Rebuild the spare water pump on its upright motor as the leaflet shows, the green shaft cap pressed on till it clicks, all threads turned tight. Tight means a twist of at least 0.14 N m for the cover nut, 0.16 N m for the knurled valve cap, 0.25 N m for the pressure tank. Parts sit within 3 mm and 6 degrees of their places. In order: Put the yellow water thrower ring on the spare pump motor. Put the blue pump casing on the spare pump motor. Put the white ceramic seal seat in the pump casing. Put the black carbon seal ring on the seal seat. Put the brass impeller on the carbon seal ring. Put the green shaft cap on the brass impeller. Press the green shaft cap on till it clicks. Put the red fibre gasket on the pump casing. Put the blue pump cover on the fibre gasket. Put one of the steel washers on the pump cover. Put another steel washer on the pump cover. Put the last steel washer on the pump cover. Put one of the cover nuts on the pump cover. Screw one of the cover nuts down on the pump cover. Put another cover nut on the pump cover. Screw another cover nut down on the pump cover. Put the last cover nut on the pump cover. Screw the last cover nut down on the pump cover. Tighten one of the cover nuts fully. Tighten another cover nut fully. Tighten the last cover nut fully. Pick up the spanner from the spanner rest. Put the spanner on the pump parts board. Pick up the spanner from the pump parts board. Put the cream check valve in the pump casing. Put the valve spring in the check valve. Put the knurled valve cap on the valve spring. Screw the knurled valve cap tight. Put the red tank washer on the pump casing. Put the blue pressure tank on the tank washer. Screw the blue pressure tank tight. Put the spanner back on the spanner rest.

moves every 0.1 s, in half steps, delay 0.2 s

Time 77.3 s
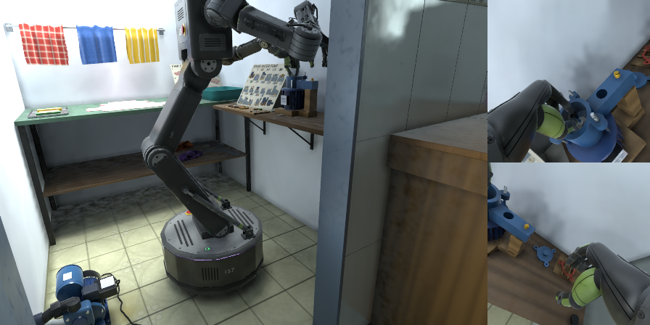C518 R579502582500600500586500550056t515511624i521582626m504583626r487583622l472585609e547485501 L566514653523597499404522482004t515469624i516444625m507456565r490457558l479459552e474487700

L499506501
hold
L497500500
hold
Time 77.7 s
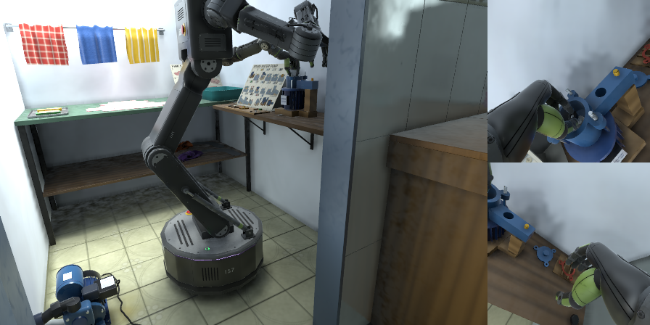C518 R579502582500600500586500550056t515511624i521582626m504583626r487583622l472585609e547485501 L566515654523597499404522482004t515469624i516444625m507456565r490457558l479459552e474488700

hold
Lt500495499i501506498
Lt500498500i500502500
Lt500501500i500499500
Lt500503500i500497500
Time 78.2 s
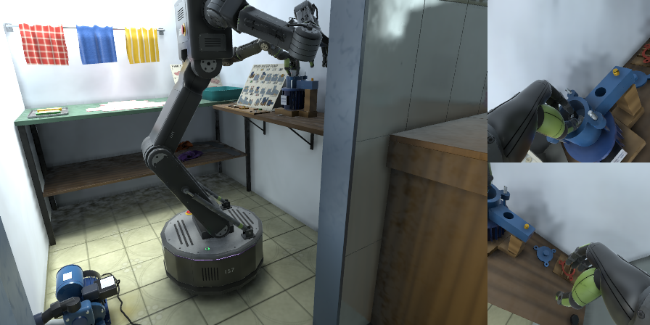C518 R579502582500600500586500550056t515511624i521582626m504583626r487583622l472585609e547485501 L566515654523597499404522482005t515469624i516443625m507456565r490457558l479459552e474488700

Lt500504500i500496500
hold
Lt500499500i499495500m500501504r500502503l500502502
Lm500501505l500502503
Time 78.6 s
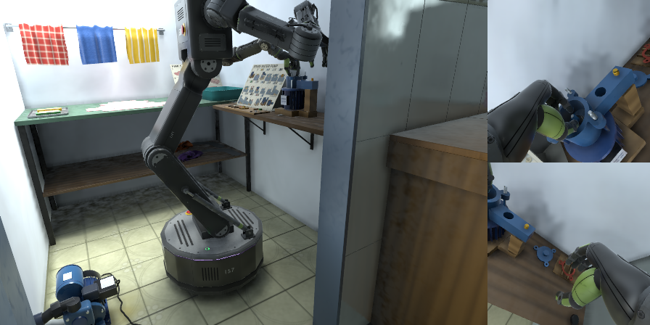C518 R579502582500600500586500550056t515511624i521582626m504583626r487583622l472585609e547485501 L566515654523597499404522482010t515473624i516440626m507456565r490457558l479459552e474488700

L499494499r500502503
L499482499m500500505r500501503l501501503
L497466500m499499503r500501503e510480505
L497454500m500500502r500500502l501501502
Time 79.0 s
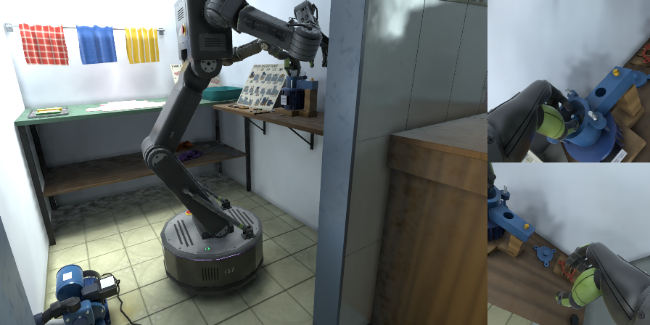C518 R579502582500600500586500550056t515511624i521582626m504583626r487583622l472585609e547485501 L566513653523597499404522482009t515471624i515436625m507457571r490460562l479461556e474487700

L497448500m500500502r500500502l500500502
L499444499m500500502r500500502
L499444499r500500502
L499454499l500500501
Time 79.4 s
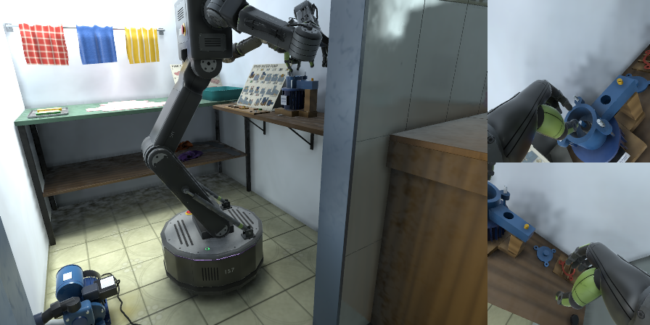C518 R579502582500600500586500550056t515511624i521582626m504583626r487583622l472585609e547485501 L566504654523597499404522482009t515471624i515436625m507457573r490460564l479461558e477482701

L497464500
L497478500m500500501
hold
L499498501
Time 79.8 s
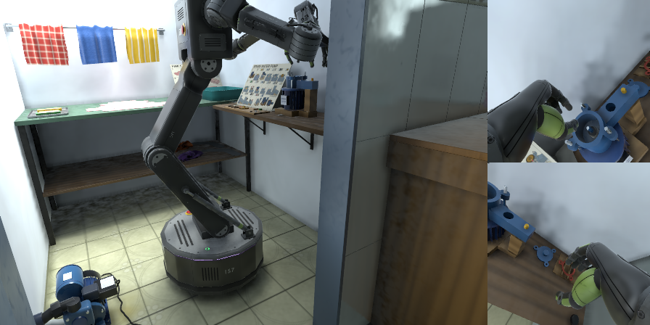C518 R579502582500600500586500550056t515511624i521582626m504583626r487583622l472585609e547485501 L566496653523597499404522482009t515471624i515436625m506457574r490460566l479461559e479479701

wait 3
Lt500501500i499497500
Lt500510502i499487502
Lt500524502i499473502
Lt500534500i499466499
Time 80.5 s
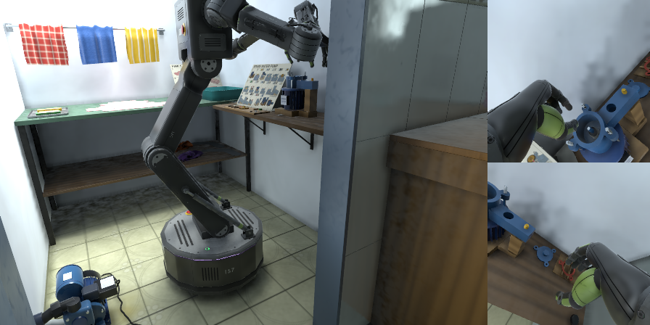C518 R579502582500600500586500550056t515511624i521582626m504583626r487583622l472585609e547485501 L566496654523597499404522482013t515473625i515432626m506457575r490460566l479461559e479479701

Lt501531497i501472496
Lt500520496i501484496
hold
Lt500504499
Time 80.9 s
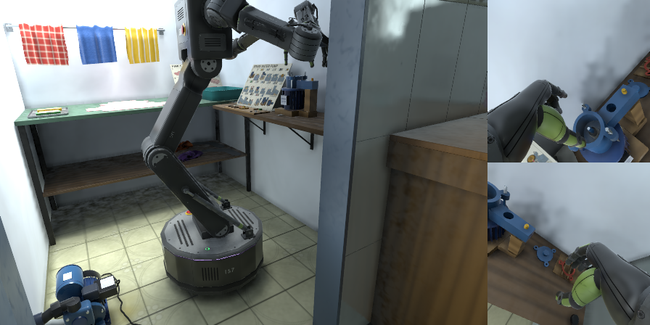C518 R579502582500600500586500550056t515511624i521582626m504583626r487583622l472585609e547485501 L566496654523597499404522482065t515508624i515399625m506457575r490460566l479461559e479479701

hold
L496498501t500490502i500506501
L480504510500498503500t500483500i500512501
L461512519i500511500
L440520535500496503500t500490494
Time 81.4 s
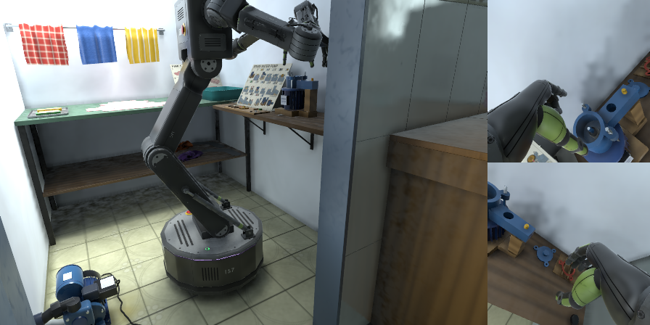C518 R579502582500600500586500550056t515511624i521582626m504583626r487583622l472585609e547485501 L566496654523597499404522482063t515507624i515402626m506457575r490460566l479461559e477479702

L424528550500496506500t500490488i500507490e416492538
L413538567498496507500t501489484i501511482
L411544580500496508500t501489487i501511483
L412546587501496507500t501488493i501509490
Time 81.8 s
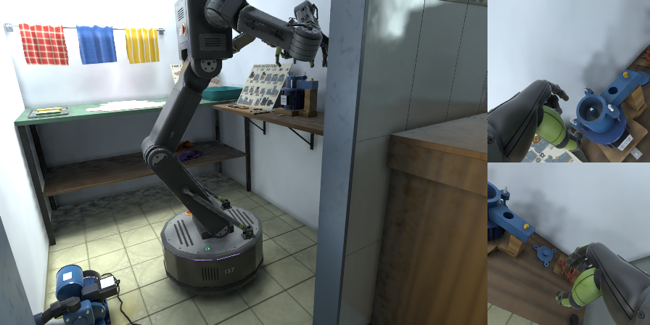C518 R579502582500600500586500550056t515511624i521582626m504583626r487583622l472585609e547485501 L552502663519598499404519480039t515490616i515415621m506457575r490460566l479461559e460478709

L414544590500494506500t500494499i500503500
L413544589498494507500t500496499i501505499m500500499
L413546589500496508500t500499500i500504500m500500499
L413554583501496507500i501505499m499500500
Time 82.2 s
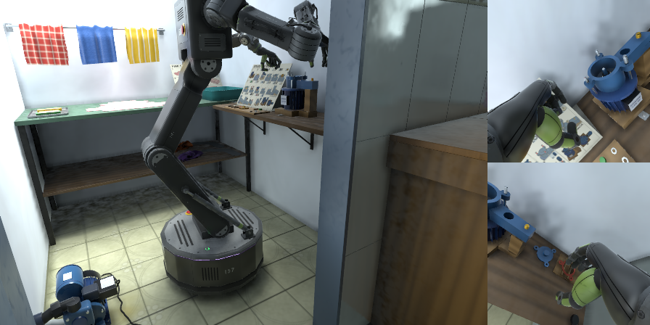C518 R579502582500600500586500550056t515511624i521582626m504583626r487583622l472585609e547485501 L534512682514599500404514476022t516478607i516425609m506457575r490460566l479461559e432468713

L412562576501494507500m500500501
L414574560500492508500
L420586545499492511500t501494498i501507498m500500498r500499499l500499499
L428592530499492511500t501498500i500501500m500500499r500500501l500500501
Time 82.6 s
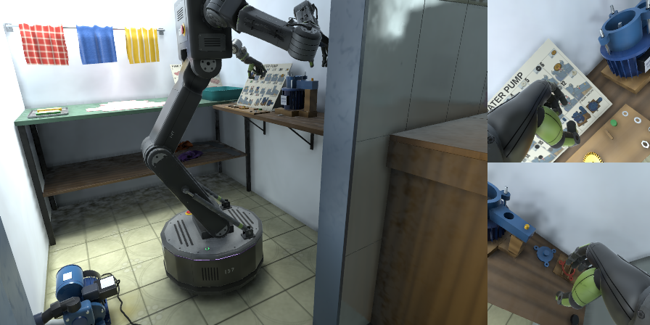C518 R579502582500600500586500550056t515511624i521582626m504583626r487583622l472585609e547485501 L515525699509600500404508472018t517477607i517430608m506457574r490460566l479461559e416454711

L435590520501492510500t500496499i500504499m500500499r500500499l501500500
L454580512501494507500t500502501i499497501m500500501r500500501l501500501
L474570504
L490558501
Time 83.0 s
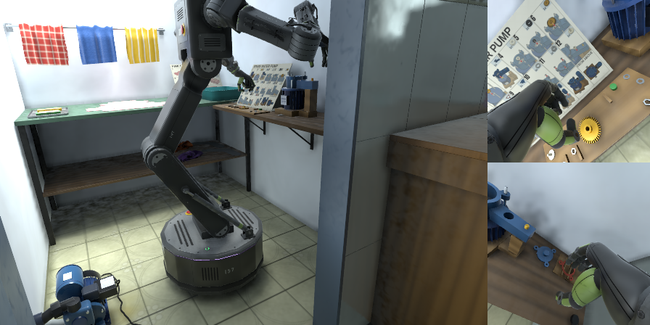C518 R579502583500600500586500550056t515511624i521582626m504583626r487583622l472585609e547485501 L500545706501600500406501467013t517473606i517434607m506457573r490460565l479461559e415454711

L496544498
L499522499
hold
hold
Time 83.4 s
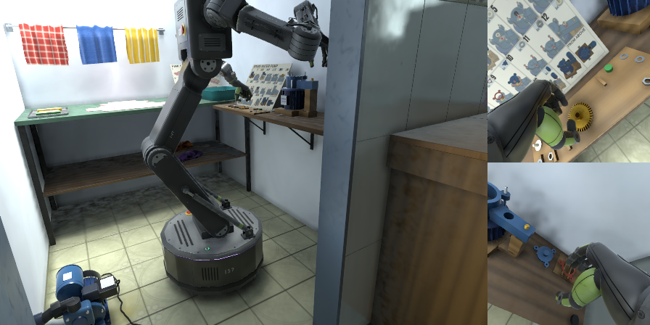C518 R579502583500600500586500550056t515511624i521582626m504583626r487583622l472585609e547485501 L498556706500600500406500466016t517475607i517431608m506457574r490460566l479461560e417460711

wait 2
L500498497
hold
L502496496
L500496497
hold
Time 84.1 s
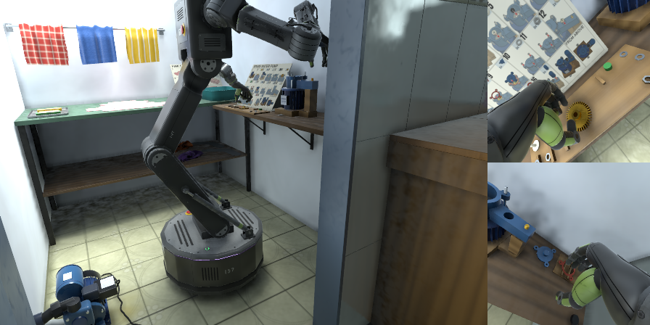C518 R579502583500600500586500550056t515511624i521582626m504583626r487583622l472585609e547485501 L498557706500600500406500466016t517475607i517431608m506457574r490460566l479461560e417460711

hold
L499510499
L500524497501500501500
L500528497
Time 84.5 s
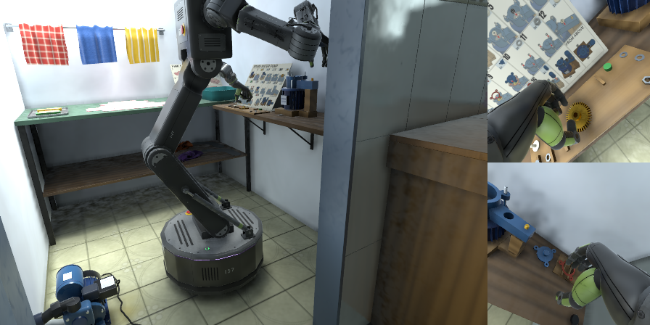C518 R579502582500600500586500550056t515511624i521582626m504583626r487583622l472585609e547485501 L498557706501600500406500466016t517475607i517431608m506457574r490460566l479461560e417460711

L499524499
L499518499
L499512499
L499506499
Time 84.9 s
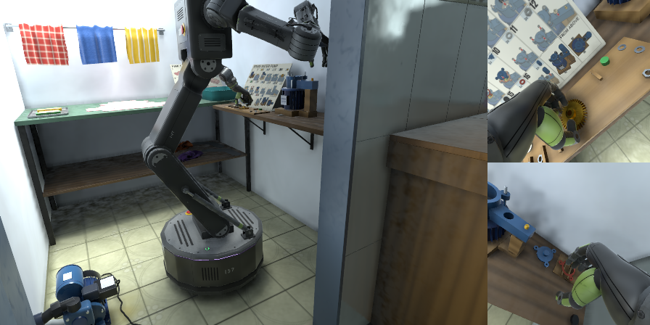C518 R579502583500600500586500550056t515511624i521582626m504583626r487583622l472585609e547485501 L498563706500600500406500466016t517475607i517431608m506457574r490460566l479461560e419465711

hold
hold
Lt500495500i500504501
hold
Li500505501
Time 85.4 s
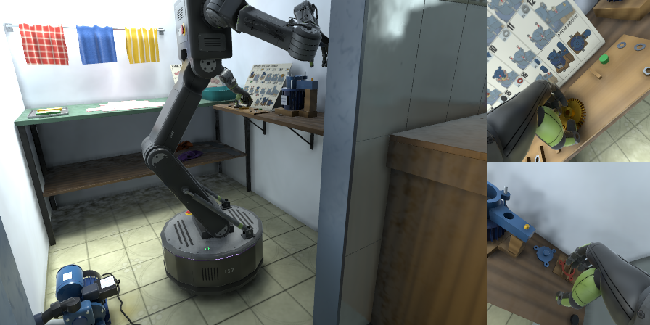C518 R579502582500600500586500550056t515511624i521582626m504583626r487583622l472585609e547485501 L499564706500600500406500466015t517475607i517432607m506457574r490460566l479461560e419465711

Li500505500
Lt500498500i500505500
Li500505500
Lt500503500i501505500
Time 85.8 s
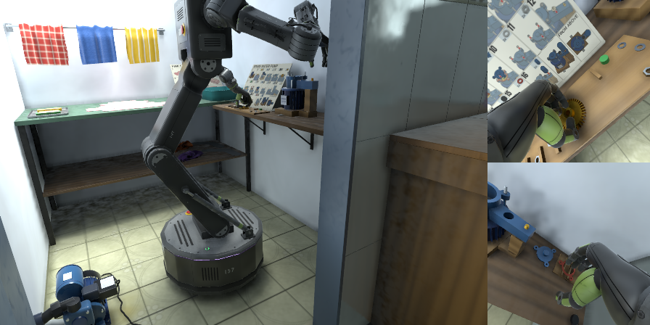C518 R579502582500600500586500550056t515511624i521582626m504583626r487583622l472585609e547485501 L499564706500600500406500466008t517470607i518437608m506457574r490460566l479461560e419465711

Li501505500
Lt500498499i500501499
Lt501491497i501504497m500500498r500500498l500500498
Lt501487495i501508495m500500497r500500497
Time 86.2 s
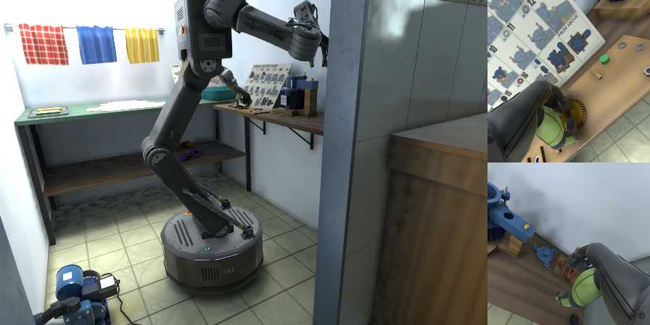C518 R579502582500600500586500550056t515511624i521582626m504583626r487583622l472585609e547485501 L499564706500600500406500466008t517471606i518441607m506457574r490460566l479461560e419465711

Lt502488495i502510495m500500497l501500497
Lt501489495i502511494m500500497r500500497l501500497
Li502511495m500500497r500500497
Lm500500497l500500498
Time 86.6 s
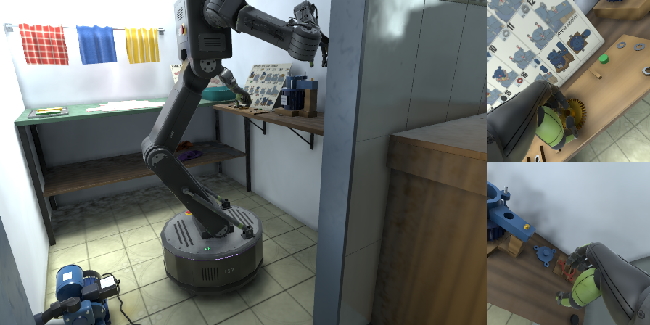C518 R579502582500600500586500550056t515511624i521582626m504583626r487583622l472585609e547485501 L498564706500600500406500466006t518469606i518440607m506457570r490460562l479461556e419465711

Lm500500497r500500497l500500498
hold
L499498499m500500497r500499497l500499498
L499490499
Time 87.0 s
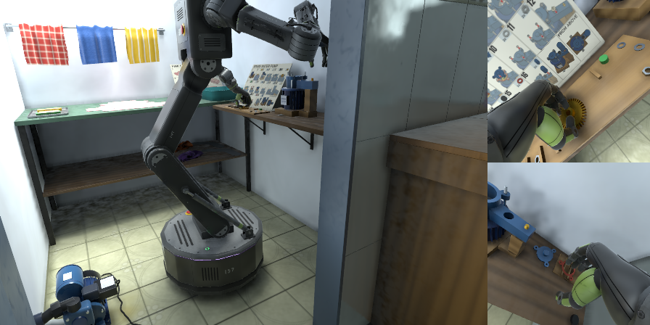C518 R579502582500600500586500550056t515511624i521582626m504583626r487583622l472585609e547485501 L498564706500600500406500466005t518469607i518440607m506457567r490460559l479461554e419465711

L499480499t500491496i502510495m500500497r500499498l500499498
L500462497t500495498i502508496m500499498r499499498
L503446497t500497498i501506496m500499498l500499499
L513430494t500496498i501507496m500499499r499499499l500499499
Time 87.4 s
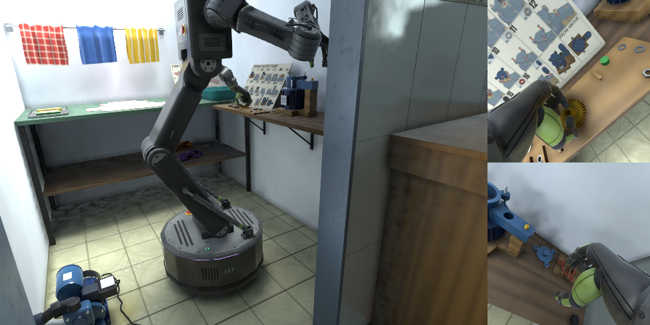C518 R579502583500600500586500550056t515511624i521582626m504583626r487583622l472585609e547485501 L498560706500600500406500466005t518468607i518439608m506456564r490459557l479460552e418463711

L526420490500502500500t500495497i501508495m500499499r500498499
L540406485499506501500t500494497i502509495
L553394482499506501500t500492496i502510494
L562388474499506499500t500491496i502511494
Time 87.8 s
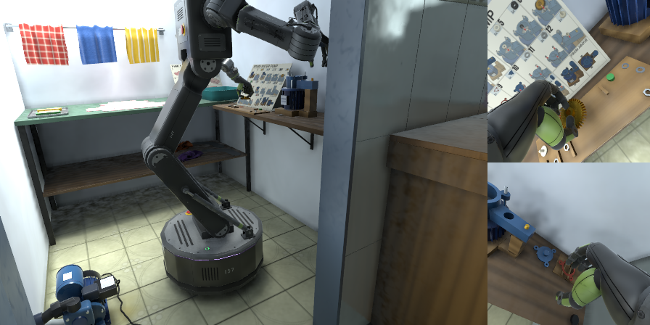C518 R579502583500600500586500550056t515511624i521582626m504583626r487583622l472585609e547485501 L504544704500600500405500468006t518468607i518439608m506455563r490457556l478459551e416456711

L567392461499508499500t500490495i502513493
L574404447500508500500e552536513
L579418435500506500500
L585430424500506500500
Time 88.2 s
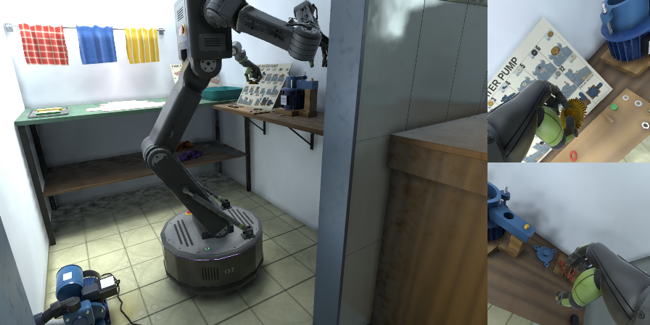C518 R579502583500600500586500550056t515511624i521582626m504583626r487583622l472585609e547485501 L518522697500600500404500473006t517468607i518440608m506455562r490457556l478459551e422460713

L585442416499506501500
L586446413500506500500
L584448411500506500500
L584452411501506499500
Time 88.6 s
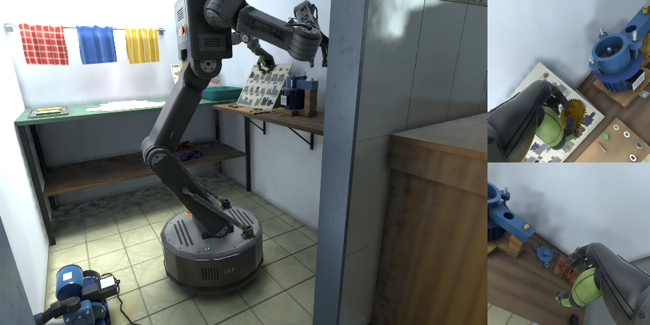C518 R579502583500600500586500550056t515511624i521582626m504583626r487583622l472585609e547485501 L536509680499600500403499477006t517468607i518440608m506455562r490457556l478459551e446471713

L581458417501504499500
L578474428500504500500e608502459
L571492442499504499500
L566510454
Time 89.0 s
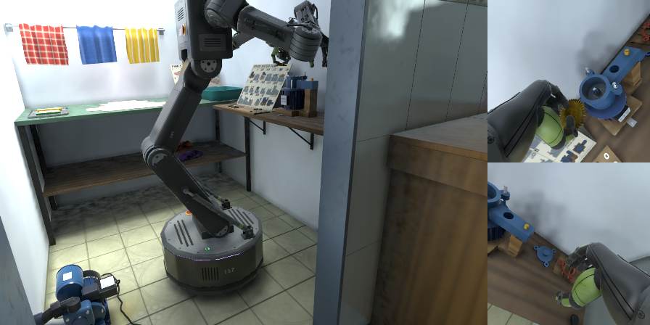C518 R579502582500600500586500550056t515511624i521582626m504583626r487583622l472585609e547485501 L554501663499600500402499481006t517468607i518440608m506455562r490457556l478459551e473475705

L557522465500502497500
L535530479
L513532491
L501520499
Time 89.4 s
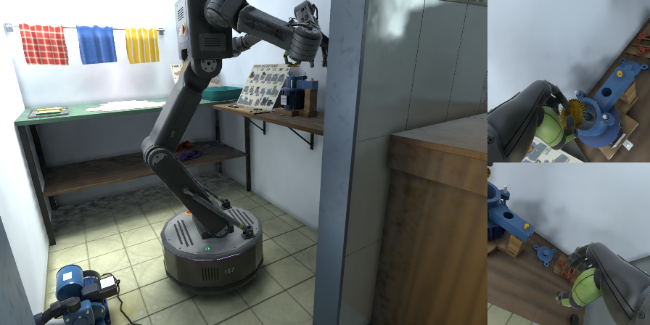C518 R580502582500600500586500550056t515511624i521582626m504583626r487583622l472585609e547485501 L567505655500600500402500482006t517468607i518440608m506455562r490457556l478459551e485477698

L496506501500500500500
hold
hold
hold
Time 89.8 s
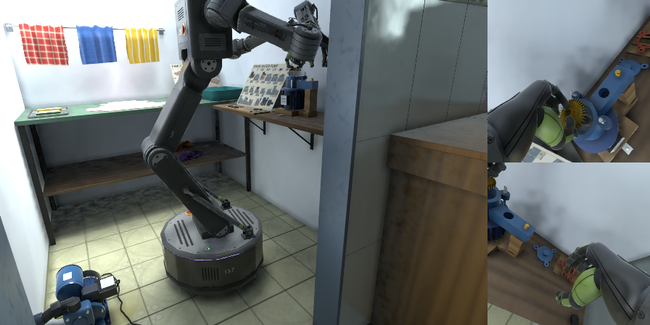C518 R579502582500600500586500550056t515511624i521582626m504583626r487583622l472585609e547485501 L567508655500600500402500482006t517468607i518440608m506455562r490457556l478459551e484479698

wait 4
L496512501
L494528503
L496534501
L499528501
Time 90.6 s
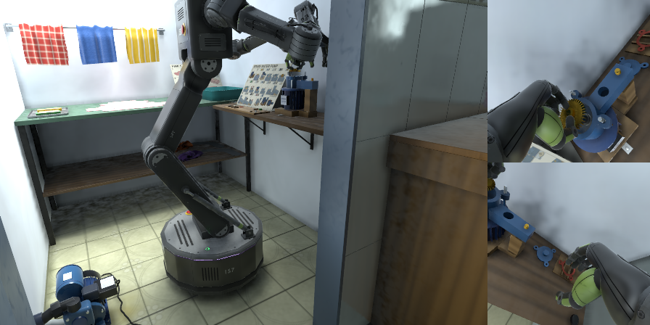C518 R579502582500600500586500550056t515511624i521582626m504583626r487583622l472585609e547485501 L566513655500600500402500483006t517468607i518440608m506455562r490457556l478459551e483480698

L497516500
hold
hold
hold
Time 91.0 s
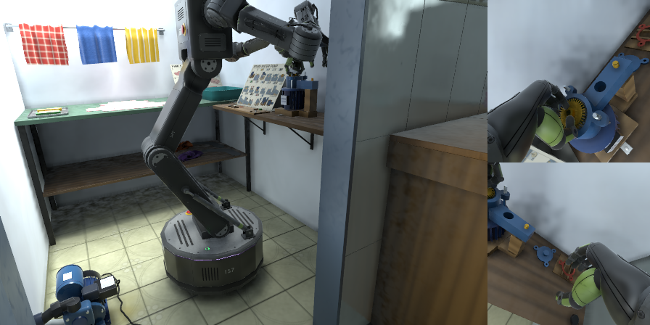C518 R579502582500600500586500550056t515511624i521582626m504583626r487583622l472585609e547485501 L566516655500600500402500482006t517468607i518440608m506455562r490457556l478459551e482482698

L499500499
L499502499
L499506499
L497506500
L497504500
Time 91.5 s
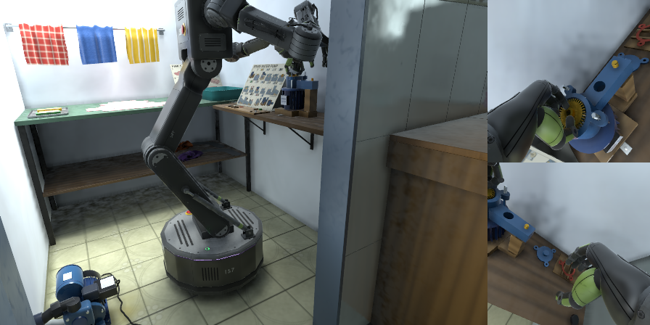C518 R579502582500600500586500550056t515511624i521582626m504583626r487583622l472585609e547485501 L567517655500600500402500482006t517468607i518440608m506455562r490457556l478459551e482483697

hold
hold
Lt500495498i502507496
Lt500501500i500501500
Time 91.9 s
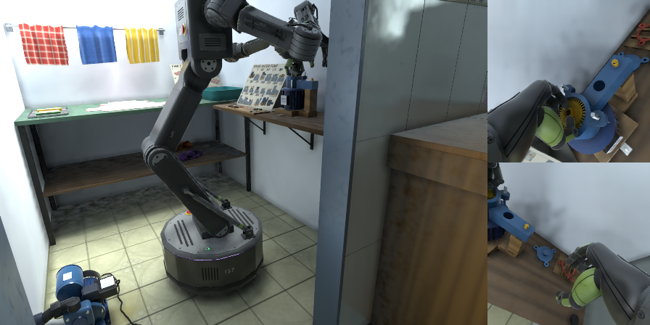C518 R579502582500600500586500550056t515511624i521582626m504583626r487583622l472585609e547485501 L567518655500600500402500482006t517468607i518440608m506455562r490457556l478459551e482483697

Lt500502500i500498500
Lt500505501i499496500
Lt500504500i499494499m500500501r500501501l500500501
Lm500501505r500502503l500501503
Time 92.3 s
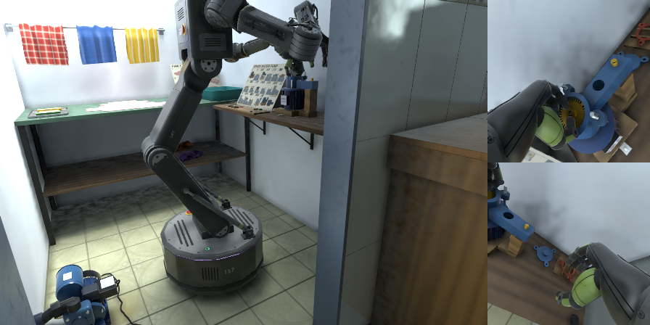C518 R579502582500600500586500550056t515511624i521582626m504583626r487583622l472585609e547485501 L566518655500600500402500482009t517471607i518438608m506455562r490457556l478459551e482483697

Lt500500499m500502507r500503505
Lm500502508r500502506l501502506
L497488500m500500506l500500504
L497468500m500500505l500500503
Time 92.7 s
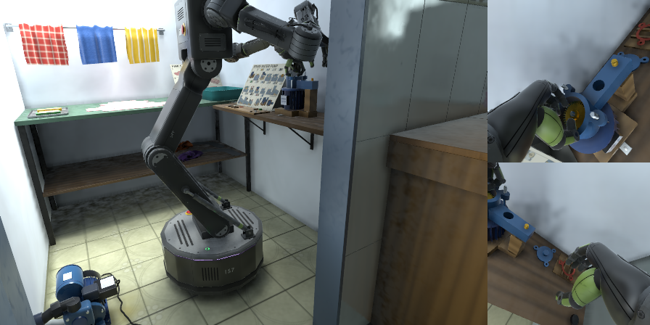C518 R579502582500600500586500550056t515511624i521582626m504583626r487583622l472585609e547485501 L567518655500600500402500482013t517473607i517433608m506457569r490460561l478460554e482483697

L497448500r500500502l500500502
L499438499r500500502e515468505
L499440499r500500502
L497448500r500500502l501500501
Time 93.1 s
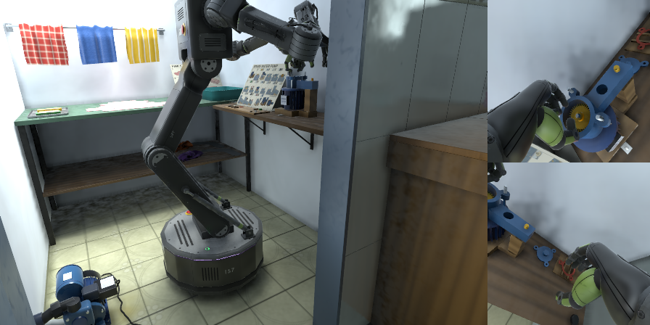C518 R579502582500600500586500550056t515511624i521582626m504583626r487583622l472585609e547485501 L566509655500600500402500482013t517473606i517433608m506457574r490460564l478460558e484479698

L497462500
hold
hold
hold
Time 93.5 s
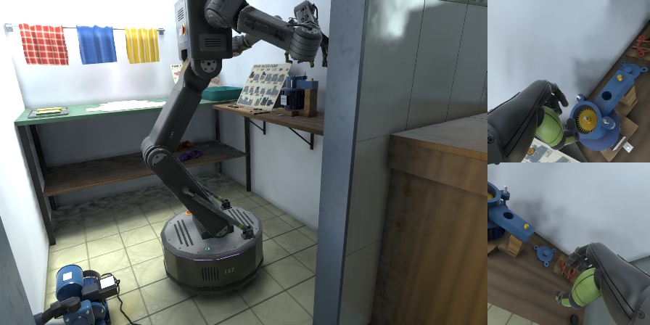C518 R579502582500600500586500550056t515511624i521582626m504583626r487583622l472585609e547485501 L566501655500600500402500482013t517473606i517433608m506457574r490460566l479460559e486475698

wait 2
Lt501503504i499496506
Lt501513514i498485515
Lt501525518i498470517
Lt499530513i499467509
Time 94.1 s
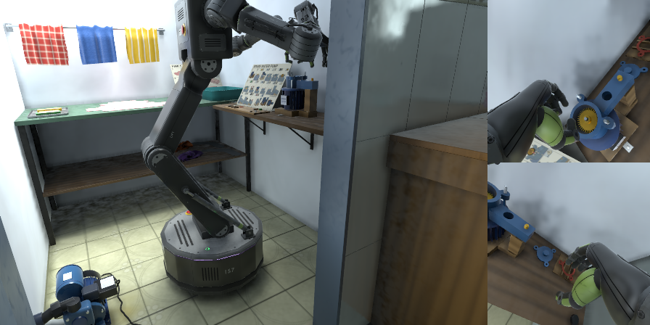C518 R579502582500600500586500550056t515511624i521582626m504583626r487583622l472585609e547485501 L566501655500600500402500482019t518476612i516428615m506457574r490460566l479460559e486475698

Lt497526504
hold
Lt498508498
hold
